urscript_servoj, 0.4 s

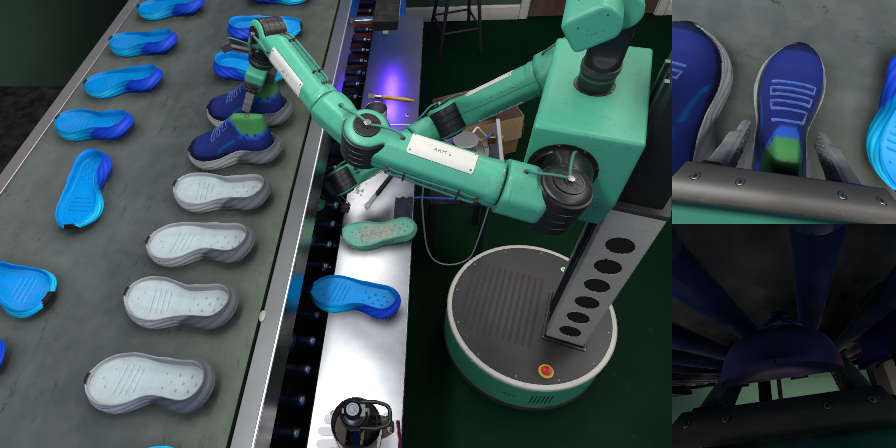R joints 53 -5 -70 49 5 -45 -122, 796 114 698, 76 17 -62, -23 97 0, 89. L joints 101 5 -82 39 71 -86 -133, 862 102 1112, 43 10 -90, 24 -97 1, 77. Torso joints 570. Base. Camera 151 981 1920, 32 -53 -78, -92 -38 -11
servoj([0.9277, -0.0925, -1.2156, 0.8483, 0.0921, -0.7856, -2.1285]) # right
rq_move(48) # right
servoj([1.7628, 0.0918, -1.4228, 0.6817, 1.2319, -1.5034, -2.3258]) # left
rq_move(76) # left
set_torso([0.570])
set_base([0.000, 0.000, 0.0000])

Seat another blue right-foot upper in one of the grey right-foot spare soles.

servoj([0.8024, 0.0782, -1.2272, 1.2803, -0.2899, -0.8953, -1.8960]) # right
rq_move(71) # right
servoj([1.8106, 0.1403, -1.4088, 0.8225, 1.2287, -1.5642, -2.2672]) # left
rq_move(66) # left
set_torso([0.572])
set_base([0.000, 0.000, 0.0001])
